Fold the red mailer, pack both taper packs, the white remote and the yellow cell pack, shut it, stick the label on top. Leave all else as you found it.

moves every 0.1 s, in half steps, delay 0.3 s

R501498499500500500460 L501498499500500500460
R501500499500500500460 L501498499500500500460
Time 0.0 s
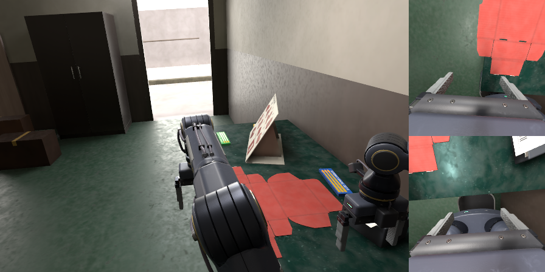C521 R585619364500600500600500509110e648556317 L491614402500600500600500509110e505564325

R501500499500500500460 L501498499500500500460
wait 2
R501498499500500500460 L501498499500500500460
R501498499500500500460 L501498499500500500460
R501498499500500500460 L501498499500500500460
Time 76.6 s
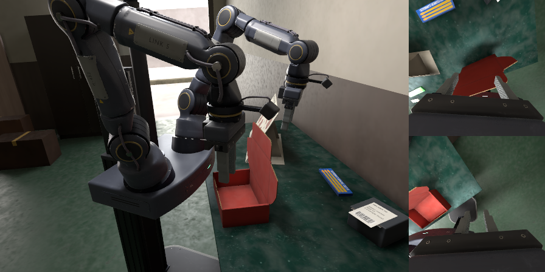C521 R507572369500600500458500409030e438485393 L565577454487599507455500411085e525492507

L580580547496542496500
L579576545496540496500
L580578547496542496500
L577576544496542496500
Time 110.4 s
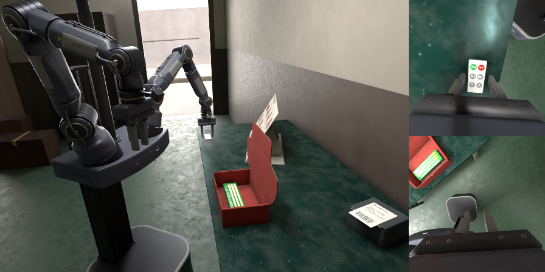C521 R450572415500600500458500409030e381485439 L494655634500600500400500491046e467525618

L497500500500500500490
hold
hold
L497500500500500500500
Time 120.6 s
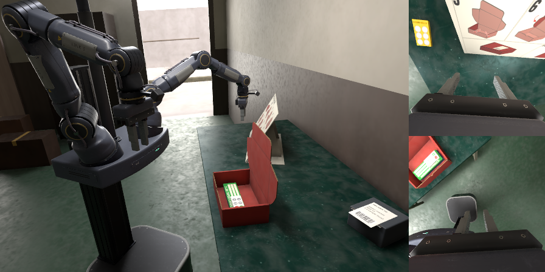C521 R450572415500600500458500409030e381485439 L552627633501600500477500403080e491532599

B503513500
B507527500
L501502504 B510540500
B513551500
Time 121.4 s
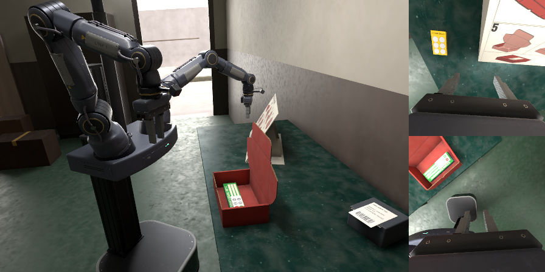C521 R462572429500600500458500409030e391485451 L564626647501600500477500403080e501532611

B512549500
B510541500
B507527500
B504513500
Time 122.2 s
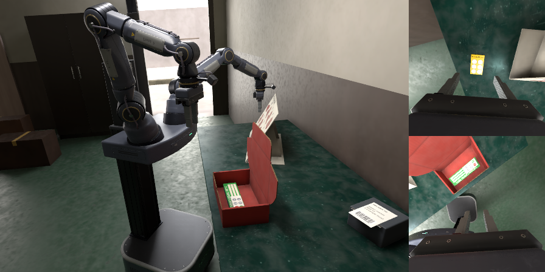C521 R484572457500600500458500409030e415485480 L586627675500600500477500403080e525531640

hold
hold
hold
L497522497
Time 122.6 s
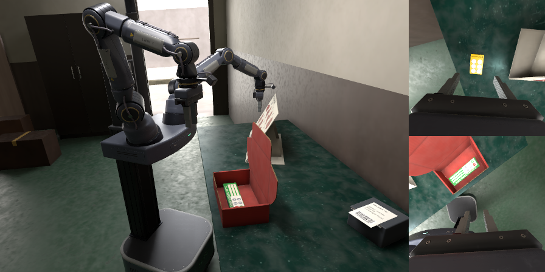C521 R484572457500600500458500409030e415485480 L586627675501600500477500403080e525532640

L497546497
L499560496
L500552497
L499532499
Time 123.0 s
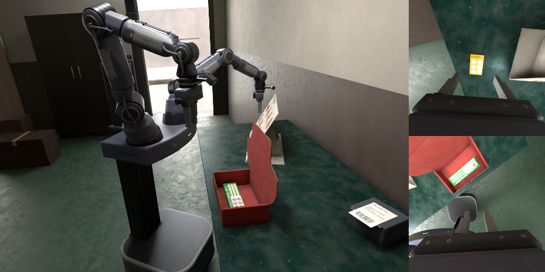C521 R484572456500600500458500409030e415485480 L586630675500600500477500403080e525533641

hold
L497498500
hold
hold
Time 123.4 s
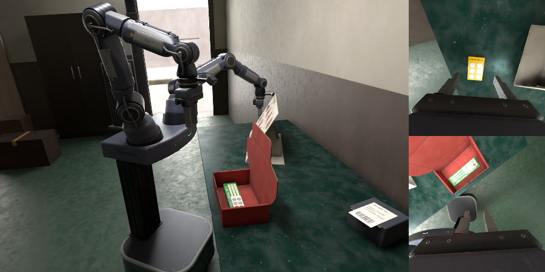C521 R484572456500600500458500409030e415485480 L586639674500600500477500403080e527539641

hold
L497496497
hold
L497496497
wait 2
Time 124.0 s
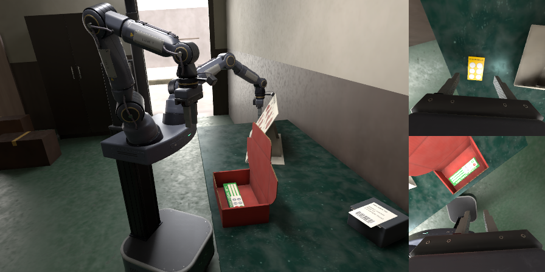C521 R484572456500600500458500409030e415485480 L586639674501600500477500403080e527539641

L496528501501500501500
L496556504
L494570503
L497556503500500500460
L497544500500500500460
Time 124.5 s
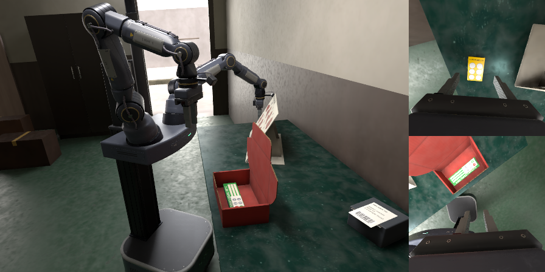C521 R484572456500600500458500409030e415485480 L585643674500600500477500403080e528540641

L499536499500500500460
L500518500
L497506500500500500460
L497496500501500499460
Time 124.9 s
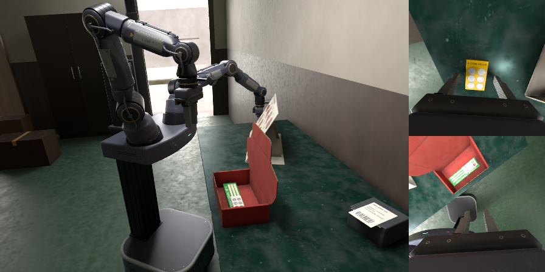C521 R484572456500600500458500409030e415485480 L585654675499600500477500403079e530549642

L499498499501500499490
L499498499500500500490
L499498499500500500490
hold
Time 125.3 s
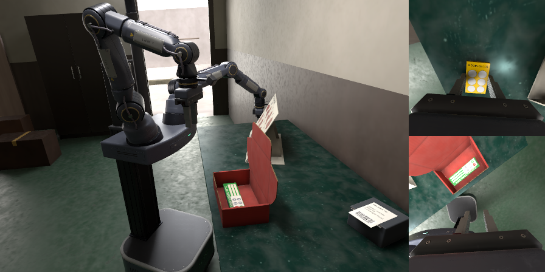C521 R484572456500600500458500409030e415485480 L585656675500600501477500403049e530552643

hold
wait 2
L497470500
L497446500
L499442499
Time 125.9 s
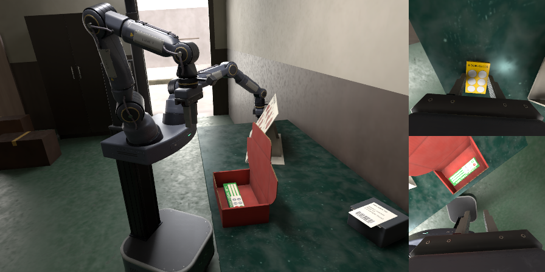C521 R484572456500600500458500409030e415485480 L585656675499600501477500403049e530552642

L497462497
L499478499
hold
hold
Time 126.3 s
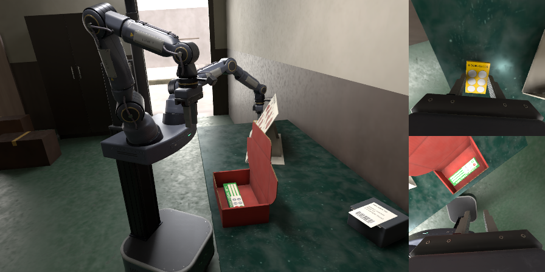C521 R484572456500600500458500409030e415485480 L585648675500600501477501403049e529545642

hold
B500498502
B499491508
B499480516
B499469524
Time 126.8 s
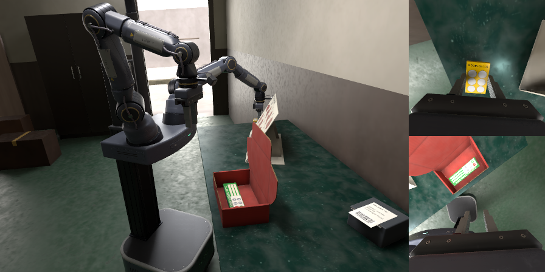C521 R484572456500600500458500409030e415485480 L585646675500600501477500403049e529544642

B498459532
B498451539
B498443546
B499436551
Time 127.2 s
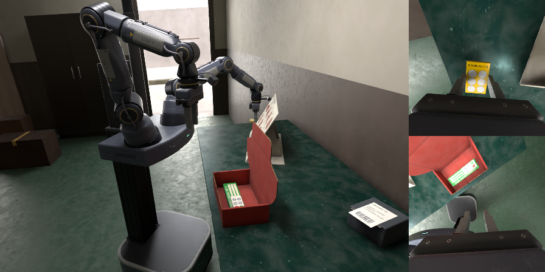C521 R485572453500600500462500408030e415485473 L577646675499600500481500402049e522543639

B499432554
B499431556
B498428559
B498430556
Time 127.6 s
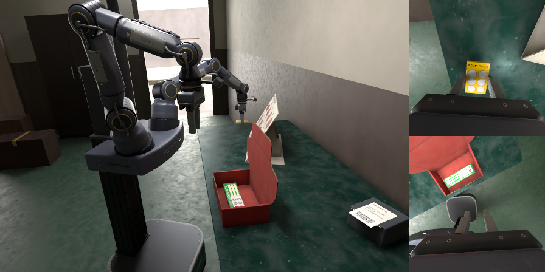C521 R488572440500600500474500404030e416485452 L551646673499600500493500400049e501543630

B499429556
B499436551
L500500500 B498442547
B498448542
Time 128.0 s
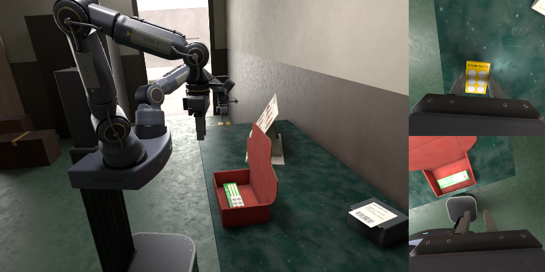C521 R494572426500600500490500401030e421485425 L519646665499600500510500400049e476544615

B499456536
B499465528
B499476519
B499486511
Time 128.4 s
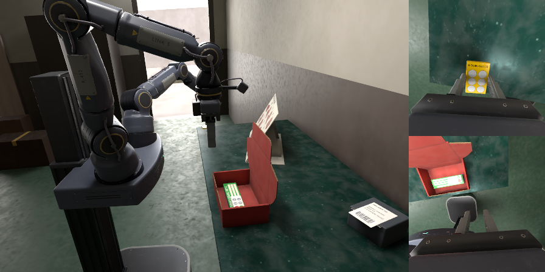C521 R501572413500600500503500400030e429485404 L493646654499600500523501403049e457544599

hold
hold
hold
hold
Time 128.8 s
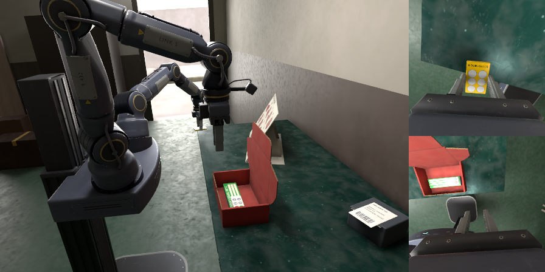C521 R505572408500600500509500400030e433485394 L482646648499600501529501404049e450544591

hold
hold
hold
L504492467500508500500
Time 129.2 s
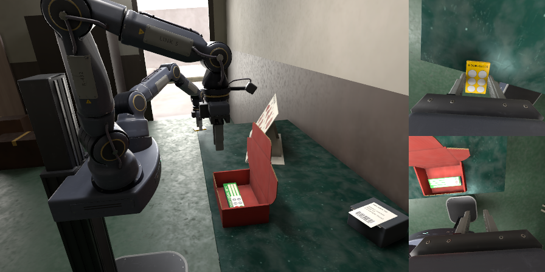C521 R505572409500600500509500400030e433485394 L482646648499600500529500404049e450544591

L512488433500518500500
L518482401500526500500
L521482387500532500500
L525482377500534500500
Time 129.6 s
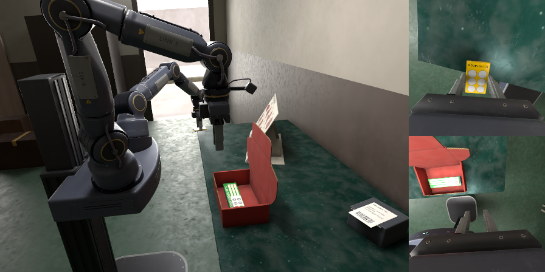C521 R505572409500600500509500400030e433485394 L483646644499600500526500403049e450542591

L524482378500534500500
L525484377499534501500
L523484375500536500500
L525484377500536500500
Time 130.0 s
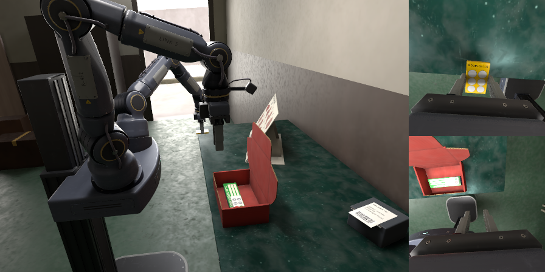C521 R505572408500600500509500400030e433485394 L487642622500600501504501400049e451527583

L525482379500534500500
L524482378500534500500
L522482379500534500500
L524482378500534500500
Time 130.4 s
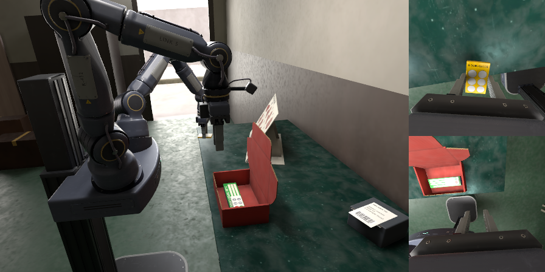C521 R505572408500600500509500400030e433485394 L492639596500600502478502402049e454516573

L524482378501534499500
L522480377501536499500
L522480377500536500500
L523480375500536500500
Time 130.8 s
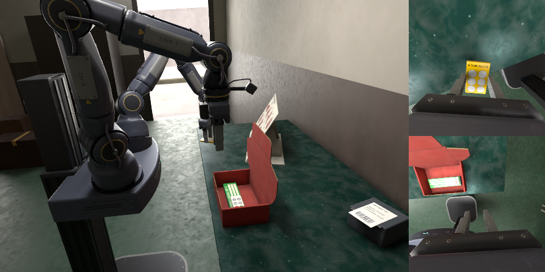C521 R505572408500600500509500400030e433485394 L497636571500600502455502411049e459509563

L522480377500534500500
L522480379500534500500
L524480378500534500500
L524484378500534500500
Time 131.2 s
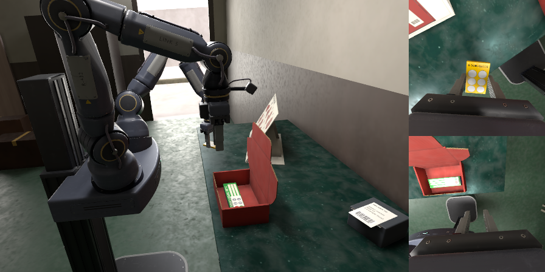C521 R505572408500600500509500400030e433485394 L501632546502600503434503425049e463505550

L525484377500534500500
L525488379500534500500
L528490377499536501500
L529494378499536501500
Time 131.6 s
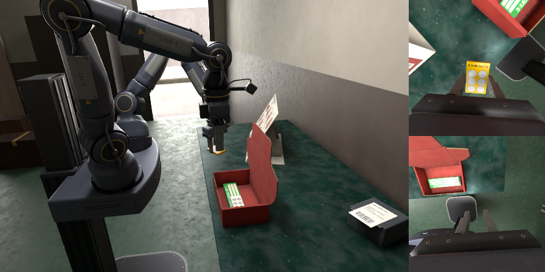C521 R505572408500600500509500400030e433485394 L506629521502600503418503443049e467503537

L531496376499534501500
L532504378499534501500
L535510383497534503500
L532514403496530501500
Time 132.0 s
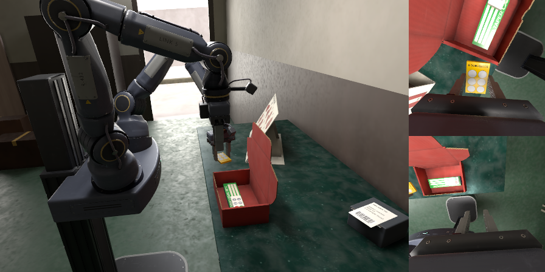C521 R505572408500600500509500400030e433485394 L511627496502600502406502465049e473505525

L527514426496522501500
L515508459497512500500
L505502483
hold
